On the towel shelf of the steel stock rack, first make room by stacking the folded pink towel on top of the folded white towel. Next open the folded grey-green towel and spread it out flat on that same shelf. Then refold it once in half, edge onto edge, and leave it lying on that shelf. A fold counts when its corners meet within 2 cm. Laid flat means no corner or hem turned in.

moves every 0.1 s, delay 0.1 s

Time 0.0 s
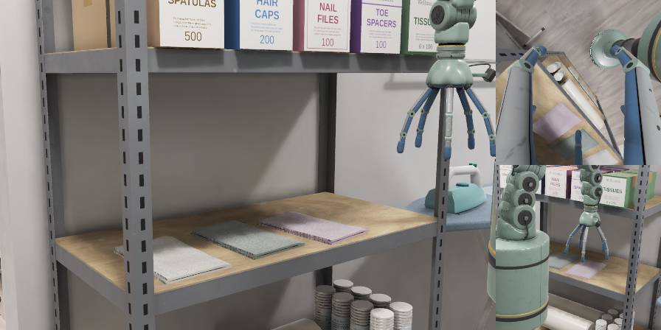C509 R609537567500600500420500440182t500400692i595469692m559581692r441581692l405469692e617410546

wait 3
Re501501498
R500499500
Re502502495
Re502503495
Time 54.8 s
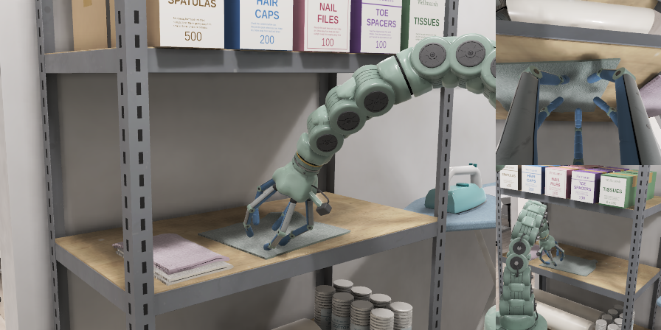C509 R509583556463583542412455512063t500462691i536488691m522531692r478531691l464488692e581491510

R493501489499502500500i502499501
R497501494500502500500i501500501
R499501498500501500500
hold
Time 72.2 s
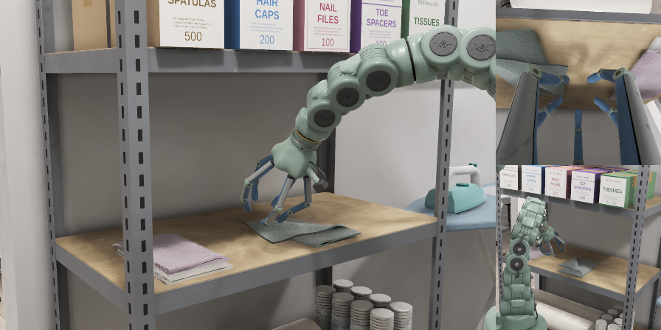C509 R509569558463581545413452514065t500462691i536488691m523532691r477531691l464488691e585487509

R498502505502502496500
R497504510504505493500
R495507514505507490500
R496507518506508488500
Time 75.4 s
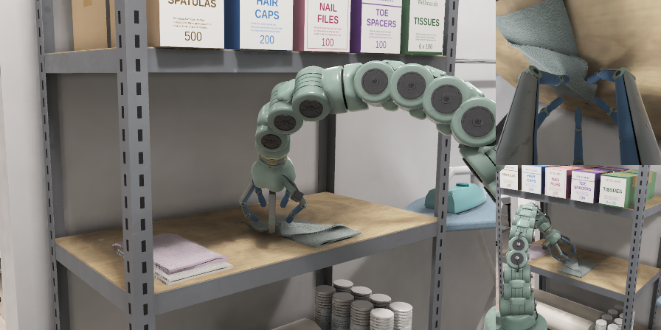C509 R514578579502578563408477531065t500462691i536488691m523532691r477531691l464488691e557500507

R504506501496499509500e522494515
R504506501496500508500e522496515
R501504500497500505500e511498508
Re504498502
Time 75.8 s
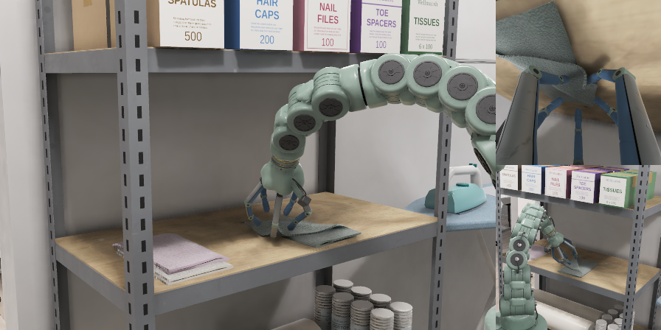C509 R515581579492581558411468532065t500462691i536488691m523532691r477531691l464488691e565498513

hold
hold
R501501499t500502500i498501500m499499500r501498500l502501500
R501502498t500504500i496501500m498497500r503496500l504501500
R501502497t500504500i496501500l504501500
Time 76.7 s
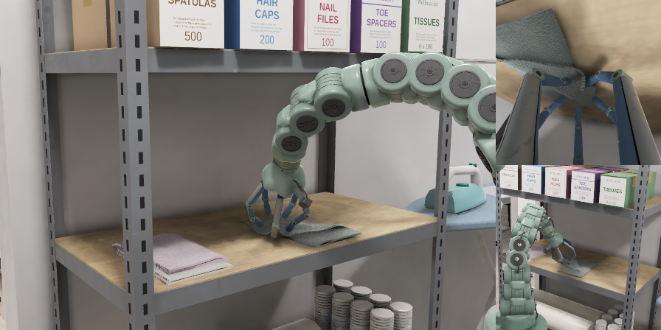C509 R515582577492581558411468532053t500468691i531490691m520528691r481526691l469490691e566497513

R501502497t500504500i496501500m498497500r502497500l504501500
R500503497t500504500i496501500m498497500r502497500l504501500
R500502497t500504500i496501500m498497500r502497500l504501500
R501502497t500504500i496501500m498497500r502497500l504501500
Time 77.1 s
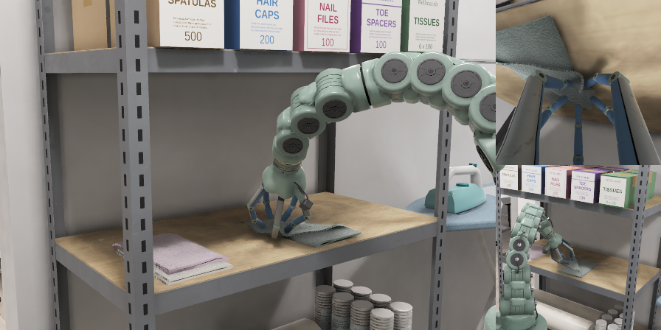C509 R516583576492581558411468532043t500473691i526492691m517524691r484523691l474492691e566497512

R501502497t500504500i496501500m498497500r502497500l504501500
R500502497t500504500i496501500m498497500r502497500l504501500
R500502497t500504500i496501500m498497500r502497500l504501500
R500501498t500504500i496501500m498497500r502497500l504501500
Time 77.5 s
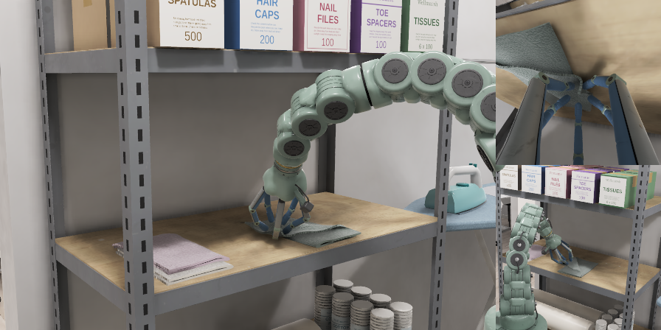C509 R516583575492581558411468532034t500479691i521493691m515520691r486519691l479493691e566497511

R501500499t500504500i497501500r502497500l504501500
R500499499t500504500i496501500m498497500r502497500l504501500
R500497500500499501500t500504500r502497500l504501500
R498494501499497503500t500504500i496501500m498497500r502497500l504501500
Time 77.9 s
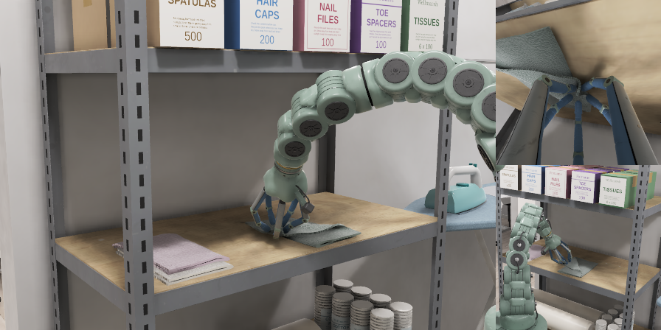C509 R516583574492581558411468532025t500484691i516495691m512517691r489515691l484495691e566497511

R497489502499494505500t500504500i496501500m498497500r502497500l504501500
R495483503498490507500t500504500i496501500r502497500l504501500
R495479504498487509500t500504500i496501500m498497500r502497500l504501500
R495478506498486511500t500505500i495502500m498497500r502497500l504501500
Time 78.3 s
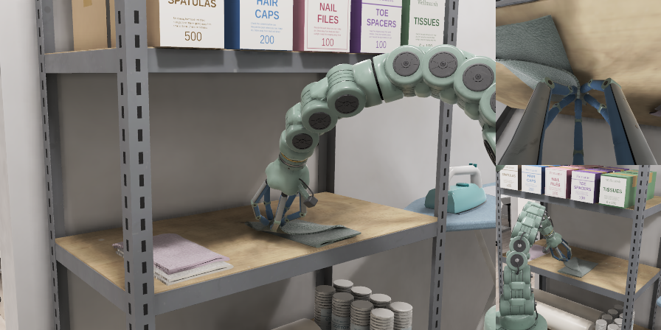C509 R514579574481581556411462525016t500488691i513496691m510514691r492512691l489496691e573494513

R495479507498488511500t500506500i494502500m498497501r502497501l504501501
R498479513499493511500t500502499i493502499m498497500r502497500l504501500
R502483518500498511500i492503499m497496501r503496500l505502500
R506485525501503512500i495502498m497496500r504495499l506502499
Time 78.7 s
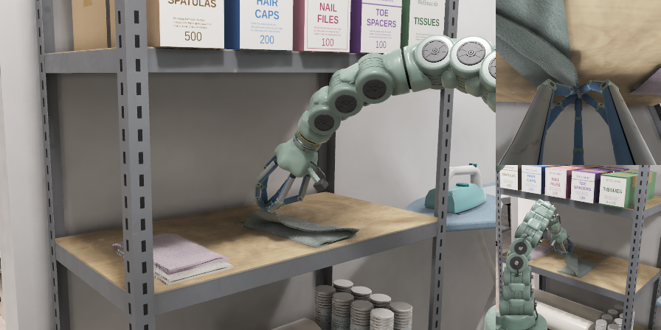C509 R511570578461577550415449512011t500489693i512496693m507510691r493509692l493498692e588490520

R510487528501507512500m497496500l506502499
R508491524501506509500m496494499r504494499l508502499
R506494516501504506500r505494499
R503497508m495493498r505493498l505501498
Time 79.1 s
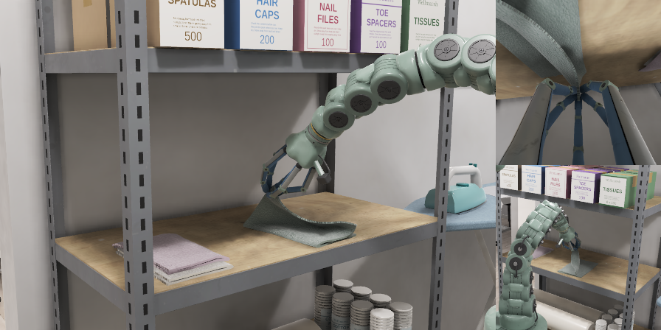C509 R514564588453570554425436516008t500489692i512496694m506508693r494508693l494498693e595490524

Rm494492498r506491498
Rt500507497i487504494m492489494r509488493l515505493
Rt500519491i471510485m482475484r518475483l531510483
Rt500530485i457514474m473463473r527463472l545515472
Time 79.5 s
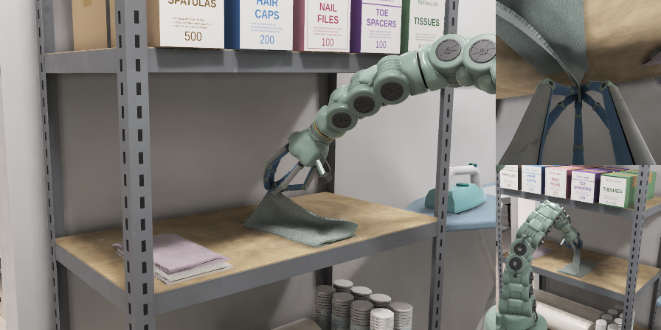C509 R514563591452568555427434517006t500490692i511496693m506508694r495507694l494498694e596490524

Rt500532483i454515471m471460469r529460468l549516468
Ri454515471
R499500499
hold
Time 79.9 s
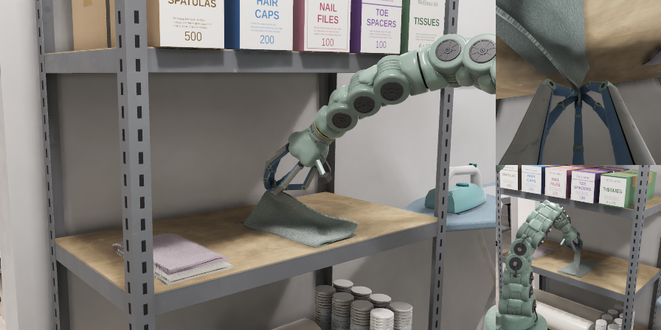C509 R514563591452568555427434517004t500492691i509497692m505507693r496506693l495498693e596490524

hold
hold
hold
hold
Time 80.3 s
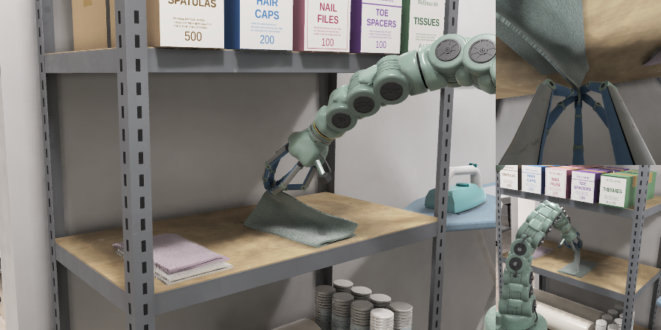C509 R514563590452568555427434517004t500492691i509497692m505507693r496506693l495498693e595490524

hold
hold
hold
R502503507498499502500
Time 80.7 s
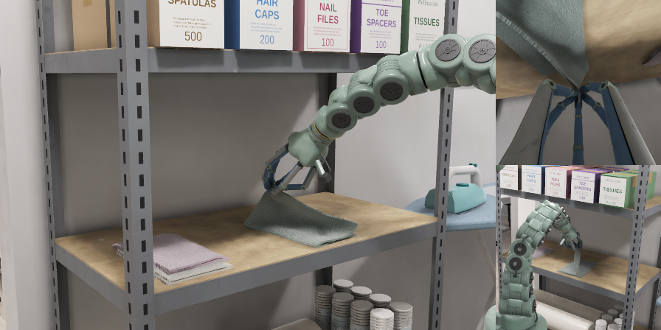C509 R514563590452568555427434517004t500492691i509497692m505507693r496506693l495498693e595490524

R505505514496497505500
R509508524493495508500
R512510531491493510500e535530543
R512515534489495510500e528536539
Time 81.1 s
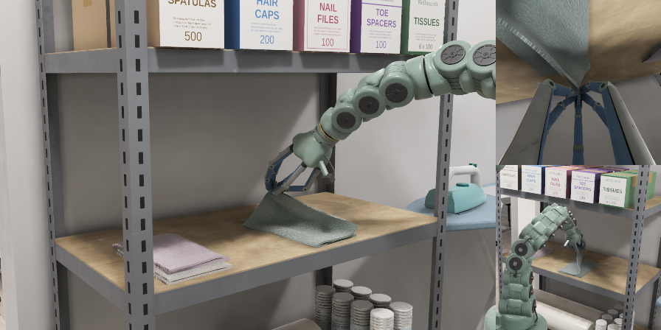C509 R516565595445568549430431518004t500492691i509497692m505507693r496506693l495498693e603495533

R511517532488498509500
R508521527486501507500
R506524524484504504500e484519515
R502520518486507501500e476506511
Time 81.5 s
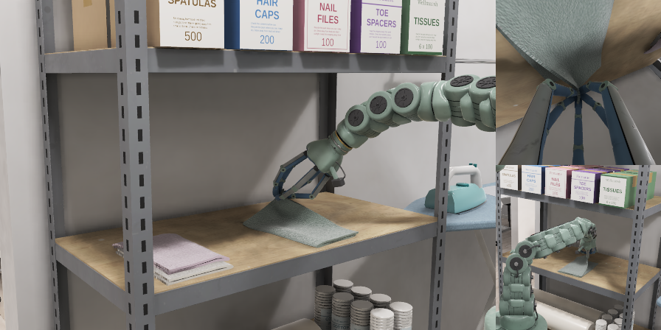C509 R520573608434567533439426530004t500492690i509497692m505507693r496506693l495498693e610511547

R500517513489508499500e478502508
R499512508491507499500e483501506
R499510505493506498500e485500505
R499508502496504498500e490500504
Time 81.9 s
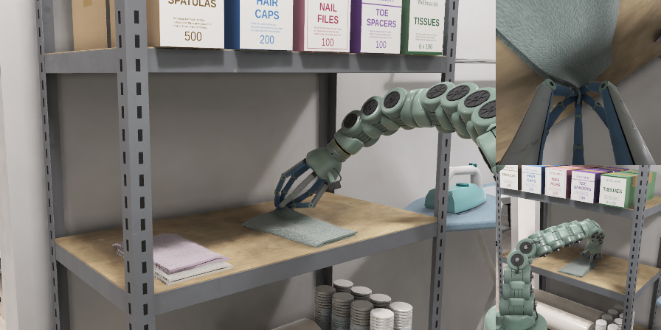C509 R521580614436572526444433548003t500493690i509497692m505507693r496506693l495498693e602513551

hold
hold
R500500500
hold
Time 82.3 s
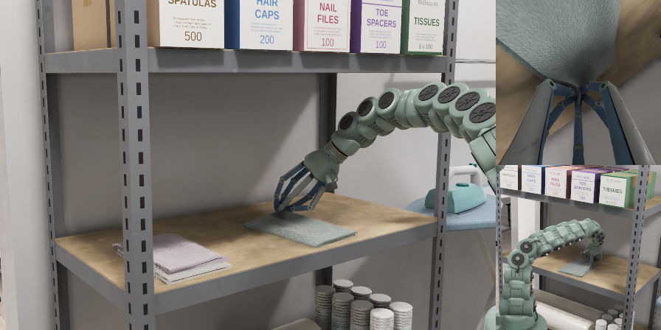C509 R521582614438574526445435553003t500493690i509497692m505507693r496506693l495498693e599513552

hold
R500499503500500501500t500525486i460513475m474465474r526464473l543514472
R500498506500500502500t500502496i486505490m491488489r509488489l515505489
R500498507t500479500i521493498m513518498r486519497l476492498
R499497506t500469502i536488499m523531499r481527499l466489499
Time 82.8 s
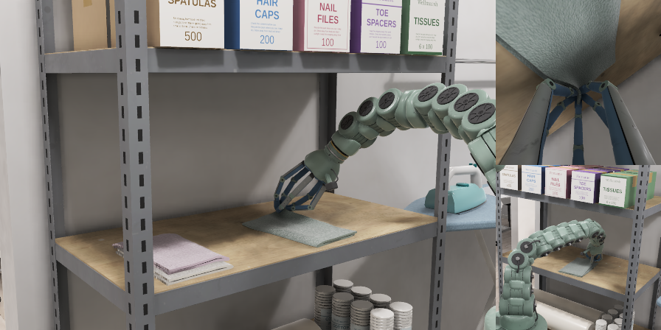C509 R521582615437573526445435553004t500492690i510497692m505507692r496506693l495498692e599514553

R499497505501500501500t500458503i538488501m525534502r475535502l459487502
R501497505t500477501i520494501m513518501r486519501l477492501
R502497505501500501500i504499500m503504500l491497500e503498503
R501499506t500491501r500501500e502497505
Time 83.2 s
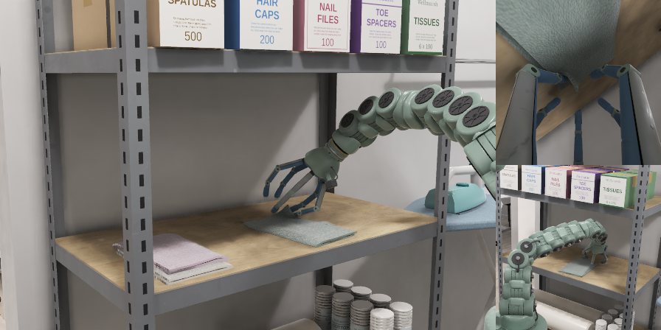C509 R521580618436572526446434552081t500457690i548485691m529540691r472539692l455485692e598515553

R502499507501500501500t500492501
R502499507501500502500t500492501
R503499507
R503499507
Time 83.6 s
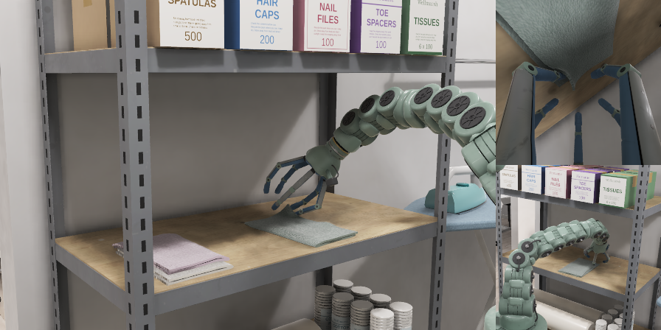C509 R521579620435571527448432552085t500451691i546485691m528539691r471539691l454485691e599514555

R503499507500500501500
R503498507501500502500t500498500
R503498508
R503497508t500501500
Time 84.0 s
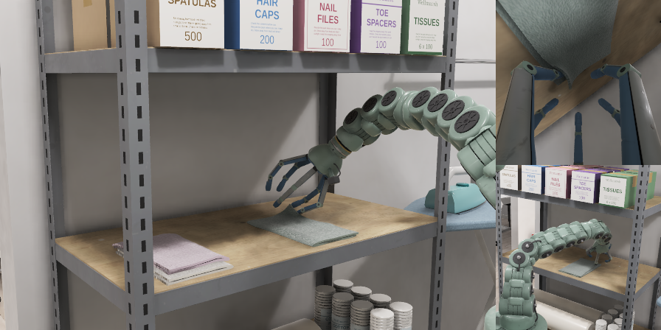C509 R523578623434570527449431551087t500448692i546485691m528539691r471539691l454485691e598516556

R502497508t500502500
R503497507t500504500
R504499507
R503499506
